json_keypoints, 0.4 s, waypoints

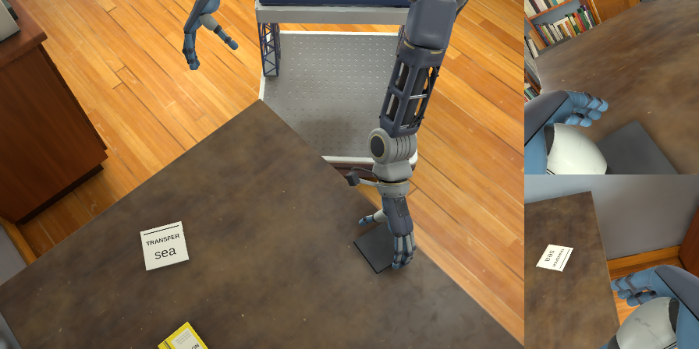R 564 -272 1045, 61 44 -66, 19 -89 -42, 81, tips 13 -10 103, 18 89 104, 3 90 105, -11 90 102. L 867 88 817, 33 -33 -88, -80 -60 -8, 81, tips 13 18 99, 18 -96 100, 3 -97 101, -11 -98 98. Camera 1294 -37 1911, -46 -11 -88, -9 99 -8
{"right": {"points": [490.5, -325.5, 1124.2, 554.0, -227.8, 1066.3, 573.4, -317.1, 1024.3], "thumb": [12.5, -10.3, 103.3], "index": [17.8, 89.0, 104.3], "middle": [3.3, 89.6, 105.3], "ring": [-10.6, 89.9, 102.2]}, "left": {"points": [827.4, 128.5, 922.7, 827.4, 58.2, 813.2, 907.6, 118.5, 820.8], "thumb": [12.6, 18.1, 99.4], "index": [17.7, -96.4, 100.2], "middle": [3.3, -97.4, 101.2], "ring": [-10.6, -97.6, 97.7]}}

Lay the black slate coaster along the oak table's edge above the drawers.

{"right": {"points": [490.4, -325.5, 1124.2, 554.0, -227.9, 1066.3, 573.4, -317.2, 1024.4]}, "left": {"points": [828.7, 129.5, 890.2, 828.6, 59.0, 780.8, 908.8, 119.4, 788.1], "thumb": [12.6, 17.9, 98.8], "index": [17.6, -96.8, 100.6], "middle": [3.3, -97.5, 101.2], "ring": [-10.7, -97.5, 98.3]}}
